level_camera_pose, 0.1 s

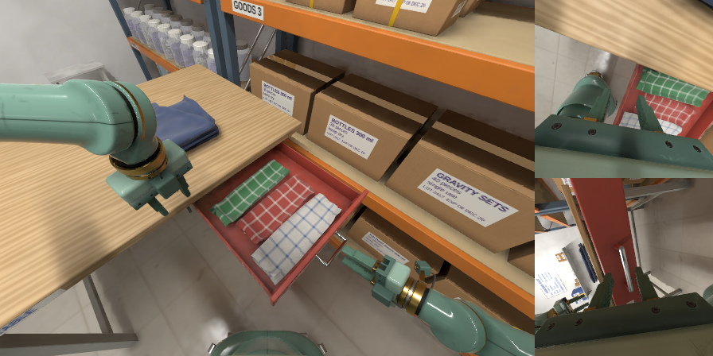R 201 510 149, -66 36 66, 26 93 -25, 39. L -191 347 213, -4 100 7, 63 -3 78, 45. Base. Head 0 52. Camera 1249, 0 79 61, 100 0 0
R550628287434536566526593475039 L452587303496600507563497578045 B500500500 E500500

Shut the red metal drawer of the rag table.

R550629287434538565527593474039 E499500
